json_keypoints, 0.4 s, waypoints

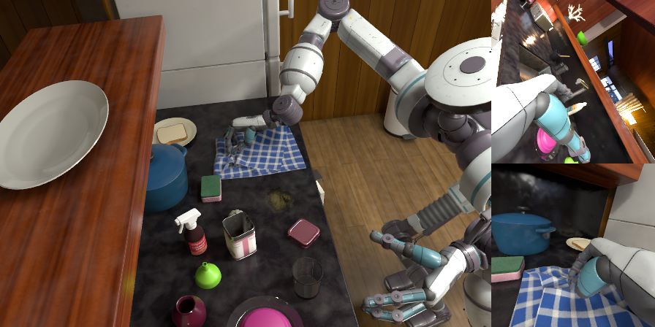R 774 -324 26, 49 17 -85, 71 -65 28, 0, tips 23 54 149, 29 72 154, 6 70 153. L 621 406 299, 86 -50 -3, -49 -86 14, 119, tips 21 13 152, 30 -130 154, 6 -130 154. Camera 914 765 1008, -12 -71 -69, -97 23 -7
{"right": {"points": [715.1, -344.9, 128.8, 767.2, -317.5, 23.7, 781.4, -330.5, 29.3], "thumb": [23.3, 54.4, 149.1], "index": [28.6, 72.3, 153.8], "middle": [5.9, 70.4, 153.1]}, "left": {"points": [517.5, 466.5, 302.4, 586.7, 346.5, 308.5, 655.5, 465.6, 288.6], "thumb": [21.3, 13.5, 151.9], "index": [29.9, -129.6, 153.6], "middle": [5.8, -130.1, 154.5]}}

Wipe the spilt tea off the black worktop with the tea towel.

{"right": {"points": [715.1, -344.9, 129.5, 767.1, -317.5, 24.4, 781.3, -330.4, 29.9], "thumb": [25.2, 76.5, 139.2], "index": [28.8, 51.9, 145.4], "middle": [6.9, 60.4, 149.1]}, "left": {"points": [517.7, 466.5, 302.3, 586.9, 346.5, 308.3, 655.7, 465.6, 288.4]}}
